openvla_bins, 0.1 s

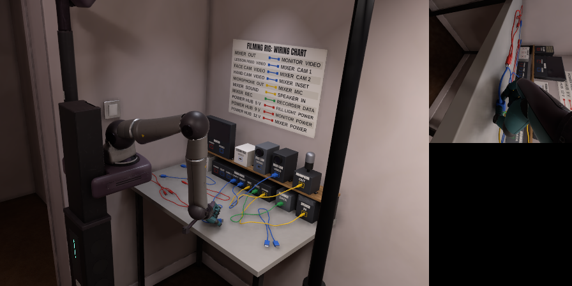R 23 344 1556, 66 57 50, -37 -33 87, 0, tips 19 35 107, 19 56 109, 6 44 64, -10 41 57, -20 38 54. Base. Camera 858, 5 -94 -34

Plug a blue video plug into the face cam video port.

128 127 128 128 128 128 0 128 128 128 128 128 128 128 128 128 128 128 128 128 128 128 128 128 128
